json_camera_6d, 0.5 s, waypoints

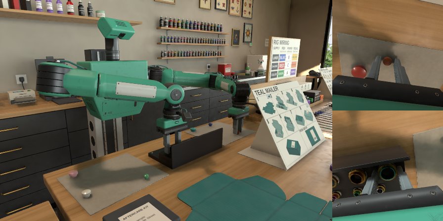R 24 141 829, 1 97 24, -77 16 -62, 41. L 357 100 1111, 2 97 23, -77 16 -62, 29. Base. Camera 1250, -2 -97 -24
{"right": {"position": [0.024, 0.141, 0.829], "rotation": [0.642, 0.176, -0.746, -0.766, 0.165, -0.621], "gripper": 0.041}, "left": {"position": [0.357, 0.100, 1.111], "rotation": [0.642, 0.170, -0.748, -0.767, 0.162, -0.621], "gripper": 0.029}, "base": [0.000, 0.000, 0.000]}

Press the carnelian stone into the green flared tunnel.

{"right": {"position": [0.024, 0.141, 0.829], "rotation": [0.642, 0.177, -0.746, -0.766, 0.164, -0.621], "gripper": 0.056}, "left": {"position": [0.357, 0.101, 1.111], "rotation": [0.641, 0.170, -0.748, -0.767, 0.169, -0.619], "gripper": 0.000}, "base": [0.000, 0.000, 0.000]}
